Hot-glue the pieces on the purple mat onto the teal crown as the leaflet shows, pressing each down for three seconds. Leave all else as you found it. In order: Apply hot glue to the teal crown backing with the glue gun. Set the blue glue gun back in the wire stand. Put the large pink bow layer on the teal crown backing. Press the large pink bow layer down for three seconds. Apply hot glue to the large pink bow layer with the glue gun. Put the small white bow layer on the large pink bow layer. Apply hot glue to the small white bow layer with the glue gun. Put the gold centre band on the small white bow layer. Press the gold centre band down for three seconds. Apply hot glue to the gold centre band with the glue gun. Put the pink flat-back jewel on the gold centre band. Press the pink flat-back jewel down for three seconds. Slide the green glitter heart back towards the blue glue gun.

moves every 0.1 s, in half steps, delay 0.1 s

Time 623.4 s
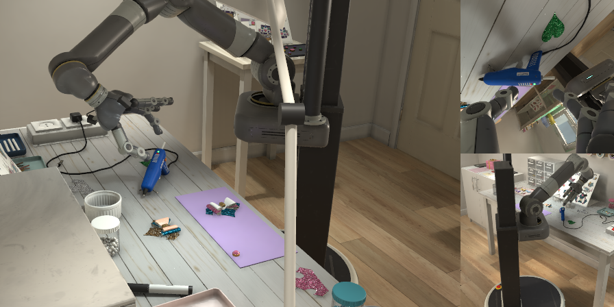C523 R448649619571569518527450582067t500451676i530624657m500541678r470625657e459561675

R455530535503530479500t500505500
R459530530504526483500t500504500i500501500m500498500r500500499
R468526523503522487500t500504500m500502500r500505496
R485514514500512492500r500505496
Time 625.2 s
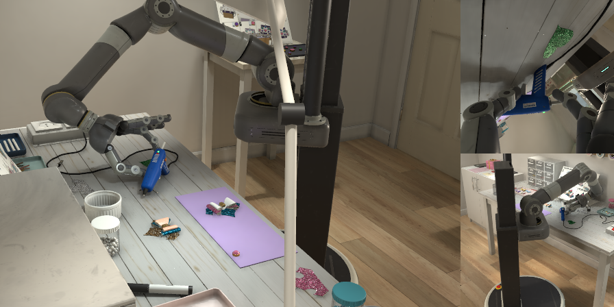C523 R447666624584555500538442572060t500457676i530624657m500540678r470625657e449575683

R518504496
R516504498
R508502500
hold
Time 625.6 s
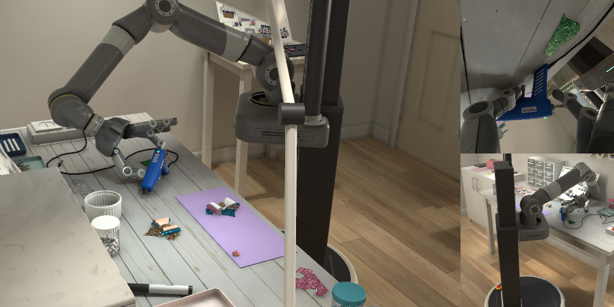C523 R451667623584555500538442572060t500457676i530624657m500540678r470625657e449574683

hold
Rt500504500m500496500
Rt500512500m500488500
Rt500512500
Rt500512500m500488500
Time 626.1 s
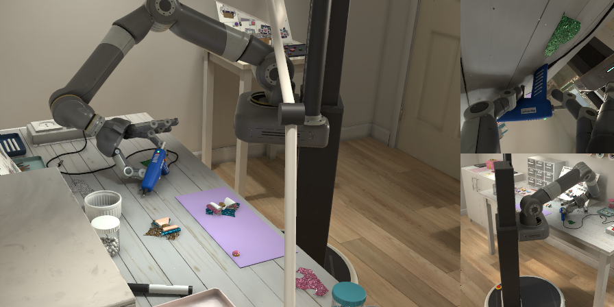C523 R452667623584555500538442572053t500460676i530624657m500537678r470625657e449574683

Rt500503499m500496499r500499501
Rt500508497i500495504m500488496r500497503
Rt500515495i500493506m500477492r500493506
Rt500520494i500493506m500471489r500491507
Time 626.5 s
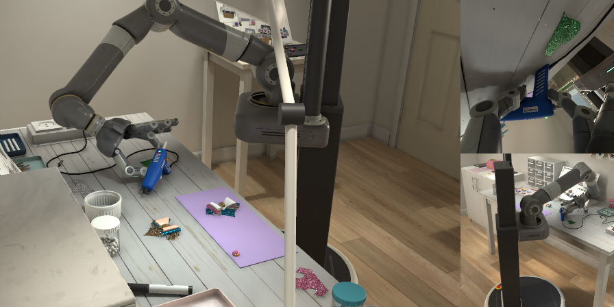C523 R452667623584555500538442572039t500466676i530624658m500529678r470624657e449574683

Rt500519494i500492506m500473490r500492507
Rt500522493i500492506m500472489r500492506
Ri500492506m500473490r500492506
Ri500492505r500492505
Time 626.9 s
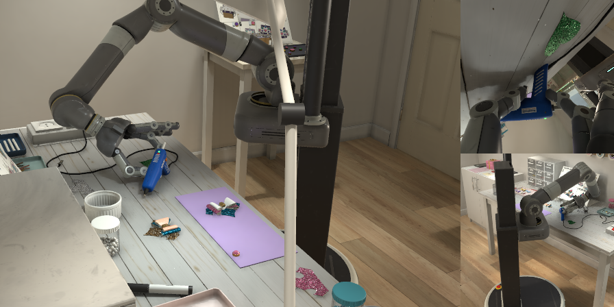C523 R452667624584555500538442572034t500468676i530614665m500525676r470615665e449574683

Ri500492505r500492505
Ri500492505r500494504
Ri500492505r500493504
hold
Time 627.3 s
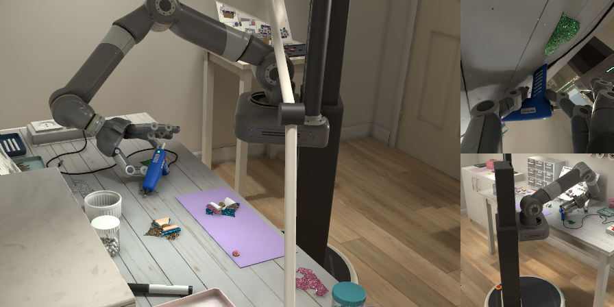C523 R452667624584555500538442572030t500470675i530605671m500524676r470606671e449574683

Rt500517494i500497502m500477492r500498501
Ri500499500m500478492r500498501
Rt500516495m500479493r500498501
Rt500512496i500501499m500484495r500499501
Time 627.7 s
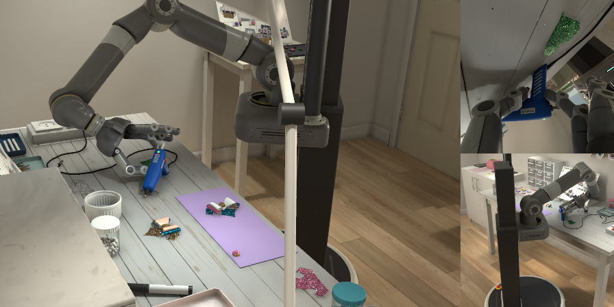C523 R452667624584555500538442572029t500471675i530599675m500523676r470601674e449574683

Rt500504499i500501500m500494499r500501500
Rt500499500m500501500
Rt500498500m500502500
Rt500499499m500502499
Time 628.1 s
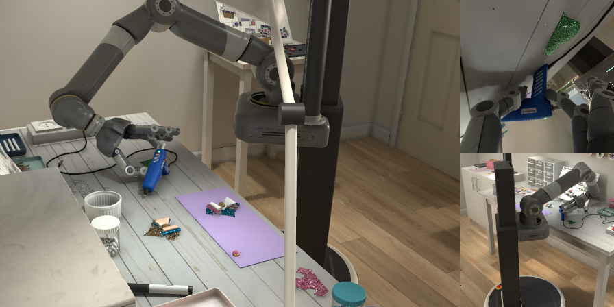C523 R452667623584555500538441572037t500467676i530601674m500527677r470601674e449574683

Rt500499499m500501499
Rt500493499i500512493m500509500r500509494
Rt500491499i500517489m500512501r500510494
Rt500494500m500510501r500517488
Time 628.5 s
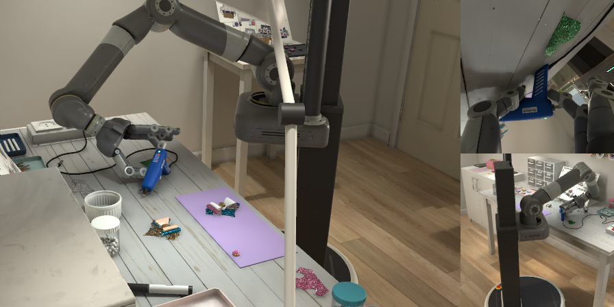C523 R452667623584555500538442572046t500463675i530606672m500532677r470605672e449574683

Rt500498500m500504501r500515489
R498498500i500505496r500512490
R482492504i500505496r500508493
R464482506500498502500i500505496
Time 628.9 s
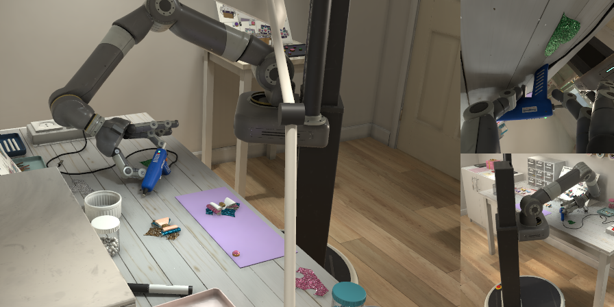C523 R451667624584555500538442572057t500459675i530617663m500539678r470621660e449574683

R458474505497484507500i500505496
R465468500494468512500i500505495
R479462490489448517500
R493460485486432522500
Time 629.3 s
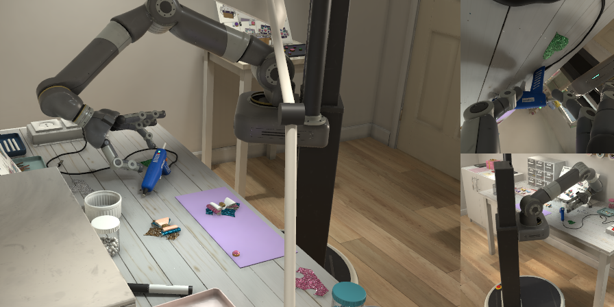C523 R442661625579560512529447580056t500459675i530622659m500539678r470624657e450574680

R500460482482426522500e537460453
R502460481478424521500e540452468
R504466483475424518500e543446480
R512472481474426514500e543446492
